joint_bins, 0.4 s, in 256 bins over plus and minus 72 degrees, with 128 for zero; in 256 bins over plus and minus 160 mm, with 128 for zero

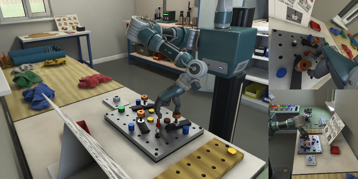R joints 106 9 -111 117 76 -98 149, 430 31 34, 1 0 -100, 74 -67 1, 44, tips 15 17 124, 24 76 125, 7 76 125, -10 40 66, -21 39 60. Torso joints 595. Base. Camera 965 540 484, -54 -74 -41, -80 60 -4

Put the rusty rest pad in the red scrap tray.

127 128 127 128 127 128 128 100 128 131 128 128 126 128 128 126 128 128 128 128 128 128 128 128 128 128 128
